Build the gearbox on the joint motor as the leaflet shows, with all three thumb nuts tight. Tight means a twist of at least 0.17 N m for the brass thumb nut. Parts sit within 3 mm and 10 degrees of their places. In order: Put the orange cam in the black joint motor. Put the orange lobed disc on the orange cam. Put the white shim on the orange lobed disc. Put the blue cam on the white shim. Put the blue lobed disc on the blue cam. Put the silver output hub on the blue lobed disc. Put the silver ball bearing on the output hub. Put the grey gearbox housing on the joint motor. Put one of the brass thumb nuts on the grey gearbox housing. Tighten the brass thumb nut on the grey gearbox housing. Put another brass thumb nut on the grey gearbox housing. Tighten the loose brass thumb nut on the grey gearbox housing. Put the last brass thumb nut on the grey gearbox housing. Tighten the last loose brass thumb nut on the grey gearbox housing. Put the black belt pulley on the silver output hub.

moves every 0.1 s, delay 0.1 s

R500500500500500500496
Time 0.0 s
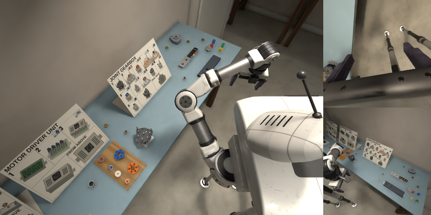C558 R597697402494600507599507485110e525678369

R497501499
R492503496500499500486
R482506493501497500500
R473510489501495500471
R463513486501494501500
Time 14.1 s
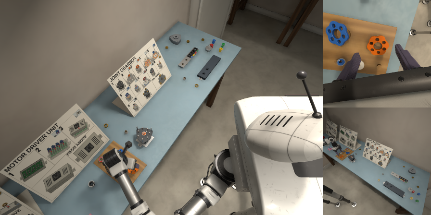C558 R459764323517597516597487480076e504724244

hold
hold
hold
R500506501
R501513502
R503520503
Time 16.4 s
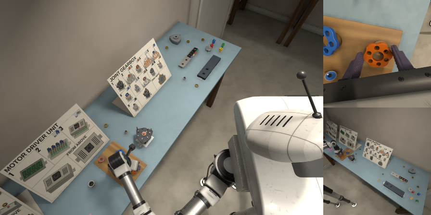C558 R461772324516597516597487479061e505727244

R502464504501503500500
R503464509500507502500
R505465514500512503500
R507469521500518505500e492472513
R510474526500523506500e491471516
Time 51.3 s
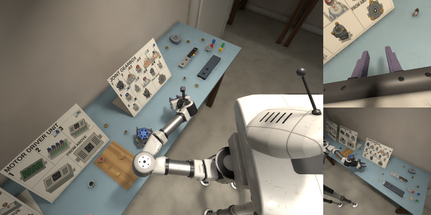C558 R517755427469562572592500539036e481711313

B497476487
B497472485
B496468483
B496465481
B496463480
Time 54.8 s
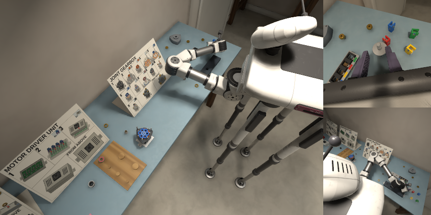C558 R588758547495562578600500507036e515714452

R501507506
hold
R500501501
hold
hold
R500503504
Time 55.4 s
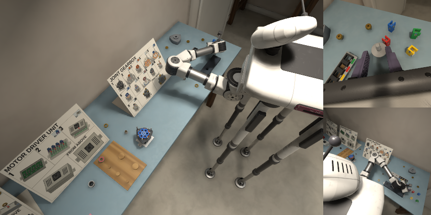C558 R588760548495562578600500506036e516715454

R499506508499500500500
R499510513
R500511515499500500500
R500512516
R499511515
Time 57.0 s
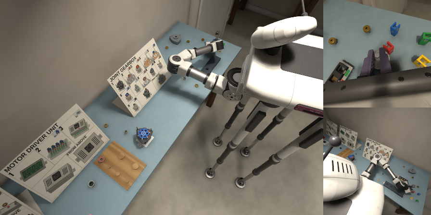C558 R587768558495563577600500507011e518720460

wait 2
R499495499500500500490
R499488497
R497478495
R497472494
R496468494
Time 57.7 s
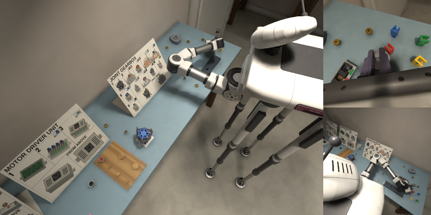C558 R587762557495563577600500507011e518717459

R497470493e499478489
R497476495e499483491
R498484497e500488494
R499492499e500497498
Re500499499
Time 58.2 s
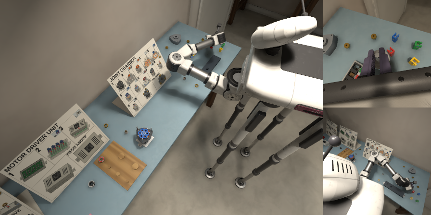C558 R585750554495564577600500507011e517708454

hold
hold
R497500496499499499500
R494499491498497498500
R490499483496495496500
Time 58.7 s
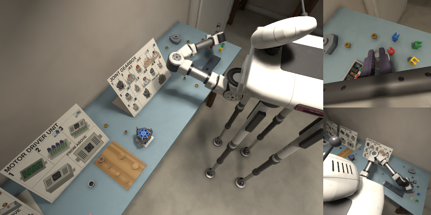C558 R584750553494565576600499508011e516708453

R486499477494493495500
R480498469493491493500
R476497462492489492500
R473498457490487492500
R472498455490485492500
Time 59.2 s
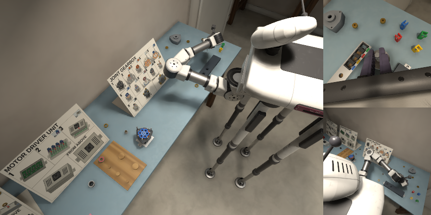C558 R574749536491574566596489525011e512707438

R472498454490484492500e495494457
R472497454490484492500e497494456
R472497454490484493500
R471497454490484494500
R471497453491483494500
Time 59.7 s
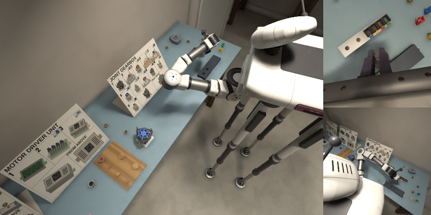C558 R562747515486584552585484550011e511706420

R471497453491483495500
R471497454491482496500
R471496454491482496500
R471496453491482497500
R471496453492482498500
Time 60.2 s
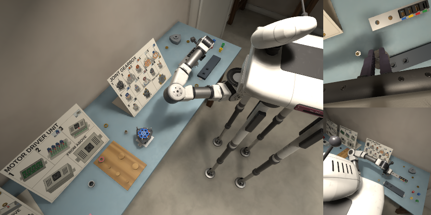C558 R546745489480593531562487578011e516704392

R471496453492481499500e516498461
R471496453492481499500e517500463
R471496453492481500500
R471495453492482501500
R471495453493481502500
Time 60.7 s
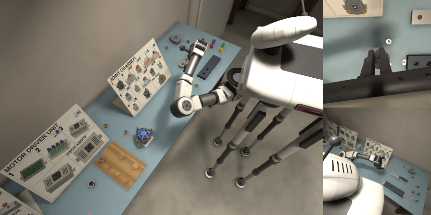C558 R532743465474596511534498594011e525703372

R471495453493481502500e534479465
R471495453493481503500e536477467
R471494453493482504500
R471495453494482504500
R471495453494482505500
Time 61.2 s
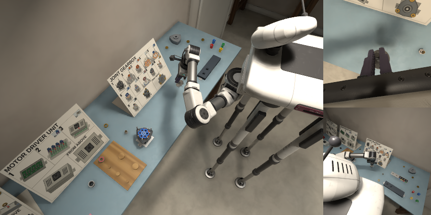C558 R519741443469595493505509599011e538697359

R472494453494482506500
R471493454494482507500
R471494454495482508500
R471494453495482508500
R472494453495483509500
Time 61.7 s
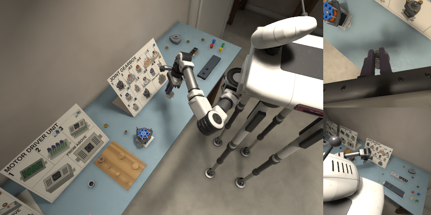C558 R503738417464589472469517593011e554694349

R472493454495483510500e516498491
R472493454495484510500
R471493454495484511500
R471494454495484512500
R472493455496485512500
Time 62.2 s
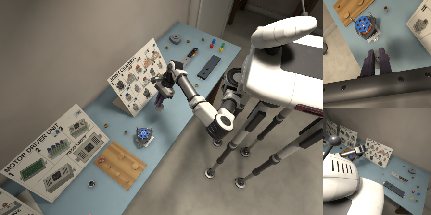C558 R489735393460579453440516578011e561693345

R472493455496486513500
R473493456496486513500
R475494460496488512500
R478497466497490511500
R482505473498492510500
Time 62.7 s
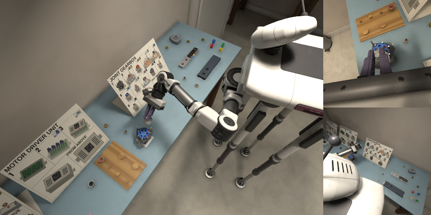C558 R477732371458567439422507562011e565693343

R486514479498494508500
R491523487
R495528494499499502500
R498525499
R500518501
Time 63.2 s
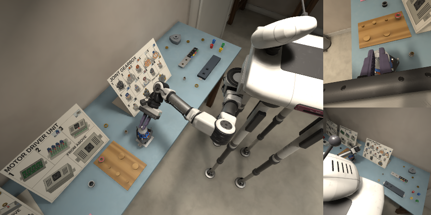C558 R473743365457563435418502557011e563699341

R501509501
hold
R500500500
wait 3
R500500500500498500500
R500500500500496500500
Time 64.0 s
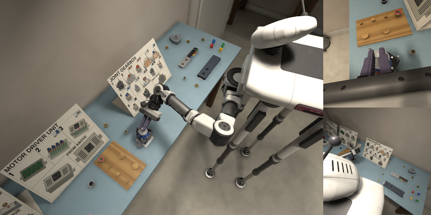C558 R473745365457563435417502556011e563700341

R501500500500494500500
R502499501500493500500
R502499501500493501500
R501500500500495501500
hold
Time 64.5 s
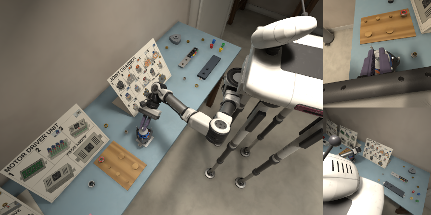C558 R474745365464563431412501547011e559700343

R500500500
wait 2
R500501500500499500500
R500503500
R500505500500498500500
R500505500
R500507500
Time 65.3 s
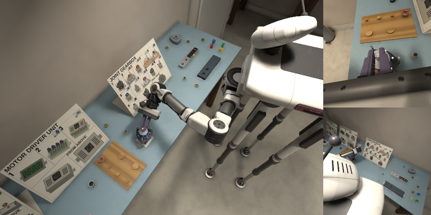C558 R474747365465563430411501545011e558701344

R501510500
R501511501
R500511501
R500507500
R500503500
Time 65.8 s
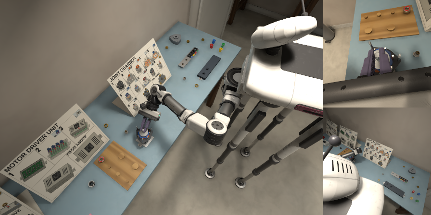C558 R474751365465562430411501545011e557703343

hold
hold
R500501500500500499514
R500501500500500499513
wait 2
R500501500
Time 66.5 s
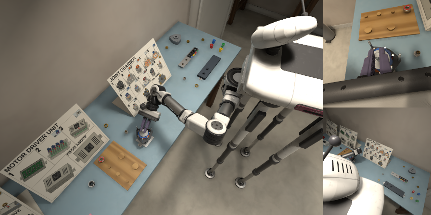C558 R474752365466562430411502545022e557703343

hold
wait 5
R501494503
R503488506
R503479510
R502475510500500500505
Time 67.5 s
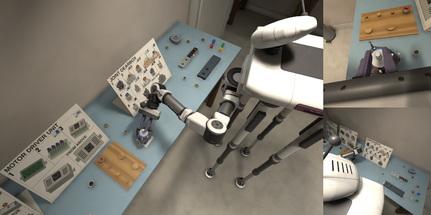C558 R475747368466563430411502545024e557701344

R493477505
R483486498500502500512
R470496489501503500500
R461503482501504500520
R453507477500504500500
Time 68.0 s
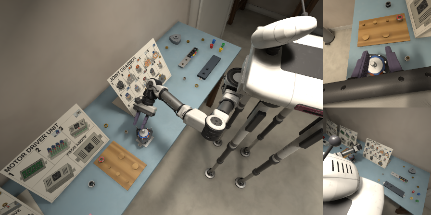C558 R464741365464563432412501548044e553699347

R450509475500504501504
R448509475500504501500
R448509475500505501500
R449511475500505501500
R451514476500505501500
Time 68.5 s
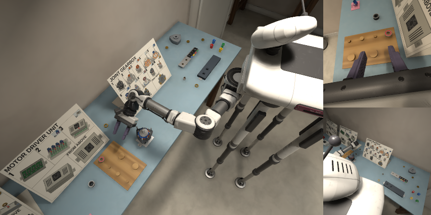C558 R438746352459563435416501554048e543706351

R460519480500505501500
R470523485499505501500
R482527490499504501500
R490530493500503501500
R492530491
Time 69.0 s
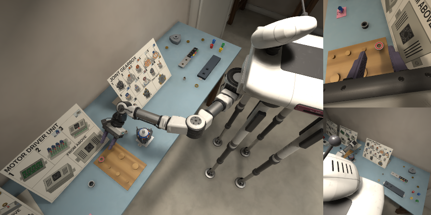C558 R425758345454563437420501559048e537714355

R490527487500501500500
R490520488
R493513490
R496505494
hold
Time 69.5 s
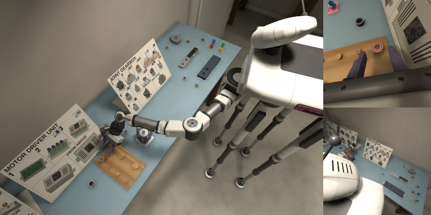C558 R421767340454563438420501560048e535720356

hold
hold
R500502498500502500500
R499504497500505500500
R498507493500508500500
R496510491501509500500
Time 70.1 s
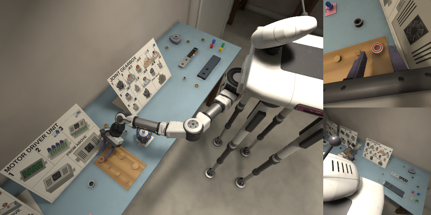C558 R420769339450563441424501565048e537721354

R493512489501507499500
R491513489500504499500
R491511490500502500500
R493509492
R496505496
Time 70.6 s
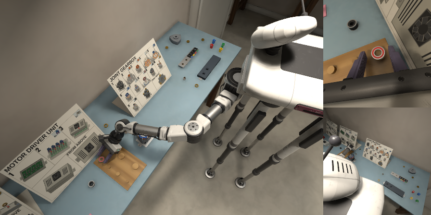C558 R417775333446564445429500570048e537725354

hold
hold
R500499499500500500477
hold
hold
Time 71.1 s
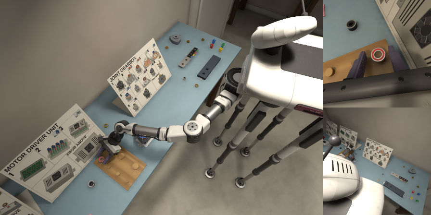C558 R416775333446564445429500570048e536725354

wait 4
R500501500500500500492
hold
hold
hold
R500495500
R500488501
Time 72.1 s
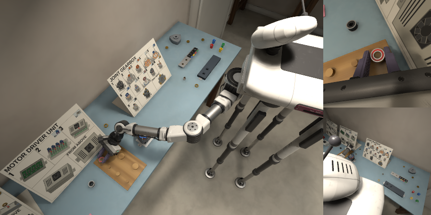C558 R416775333446564445429500570030e537725354

R502476502
R506469503
R513468507
R521473512500501500500
R530478517
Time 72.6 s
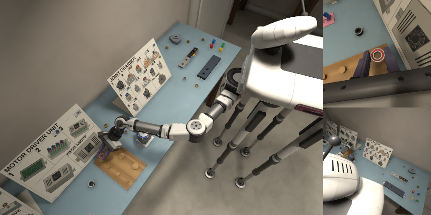C558 R421761336446564445429500571030e541717351

R537480520500502500500
R542481523
R544481525500502499500e531478485
R544481526
R545481525500501499500
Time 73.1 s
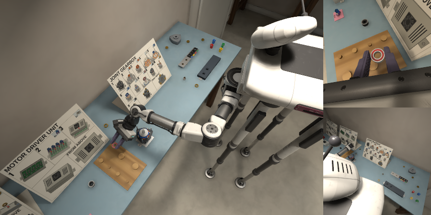C558 R442751348444563447432501573030e557707342

R545480525501502499500
R545480525
R543481525500502500500
R541483524
R535488520500501500500
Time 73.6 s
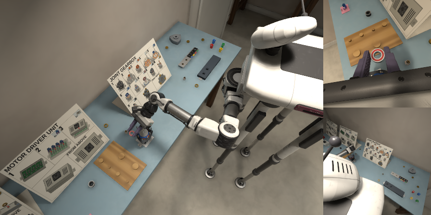C558 R464741360442563449434500575030e571699338

R529494516501501499500
R521505512
R514514508
R507518504
R502515501e499503499
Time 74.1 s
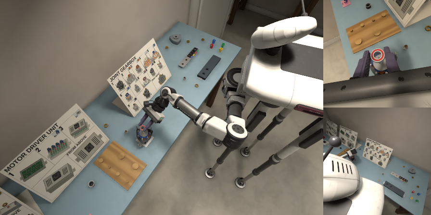C558 R473743366442564450435500576030e576699337

R500509500
hold
hold
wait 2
R500504500
R499508500
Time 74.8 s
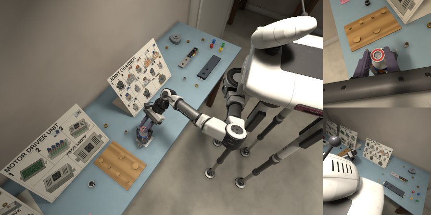C558 R474746366442564450435500576030e575700337

R499512500
R499512500
R500513500
R500512501
R501512500
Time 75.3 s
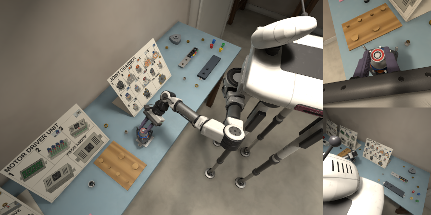C558 R473752366442564450435500576030e574703336

R500510500
R500506500
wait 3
R500501500500500500515
R500501500500500500512
hold
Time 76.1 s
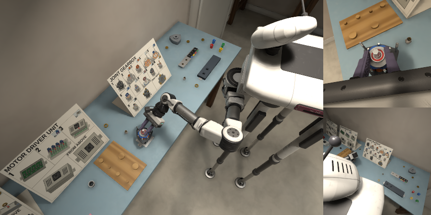C558 R473755366442564450435500576030e573704336

hold
hold
R500500500
hold
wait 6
R503494502
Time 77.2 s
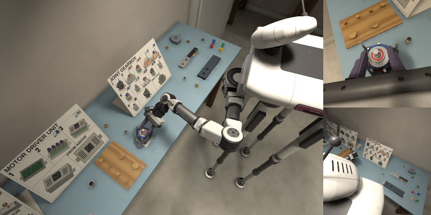C558 R473755366442564450435500576042e573704336

R505487504
R509477508
R512471512
R514471518500502499500
R515476525500504497505
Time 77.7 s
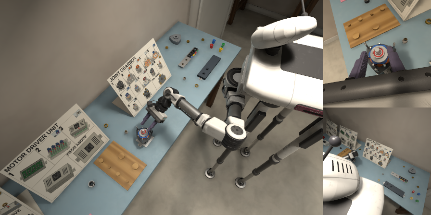C558 R478744371442564450435500576042e576699337

R514486533501506495500e491499503
R513496541501508494504e483507502
R513503548502511493500e477507506
R514506554502513492500
R515506558502514492500
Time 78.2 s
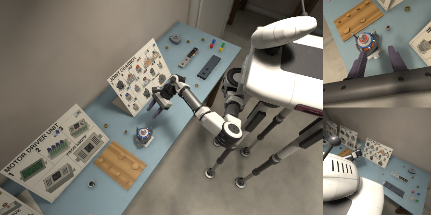C558 R484741390442570460447504585047e570699339

R516507559502514492503
R516507559502514492500
R516507559502515493506
R516507560502515494500
R516507560503515495500
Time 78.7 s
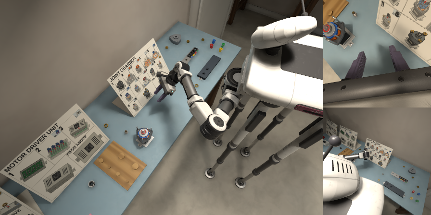C558 R493745423443579478473507596052e551697349

R516507560503516495500
R516506559503516495504
R516506560503516496500
R516506560503516497500
R516506559503516498500
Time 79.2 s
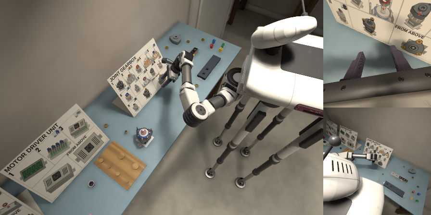C558 R501748454446584498501503600056e533696365

R516505559503516498504
R516505559503516499500
R516505560504517500500
R516505560504517501500
R516505560504516501500
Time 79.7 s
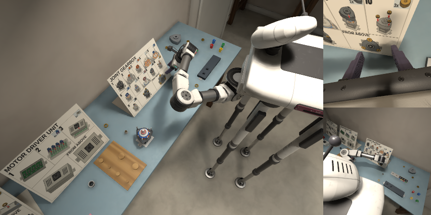C558 R508751484449584517529498596060e520698386

R517505559504516501500
R516505559504516502505
R516504559504516503500
R516504559504516504500
R516504559505516504497
